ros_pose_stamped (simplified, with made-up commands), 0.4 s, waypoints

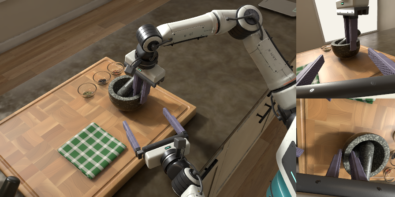R 516 -405 105, 11 -12 -99, 69 -71 16, 22. L 502 -295 112, 33 -94 -7, -94 -33 0, 128. Camera 541 314 796, -5 -72 -70, -100 8 0
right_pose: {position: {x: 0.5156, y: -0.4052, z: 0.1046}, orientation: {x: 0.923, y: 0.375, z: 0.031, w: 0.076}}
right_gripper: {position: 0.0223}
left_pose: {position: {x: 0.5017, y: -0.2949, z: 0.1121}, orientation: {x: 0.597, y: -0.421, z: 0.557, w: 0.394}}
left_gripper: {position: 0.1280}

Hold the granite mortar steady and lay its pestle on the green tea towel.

right_pose: {position: {x: 0.5064, y: -0.3812, z: 0.1026}, orientation: {x: 0.922, y: 0.379, z: 0.029, w: 0.070}}
right_gripper: {position: 0.0393}
left_pose: {position: {x: 0.5014, y: -0.2940, z: 0.1127}, orientation: {x: 0.597, y: -0.421, z: 0.558, w: 0.394}}
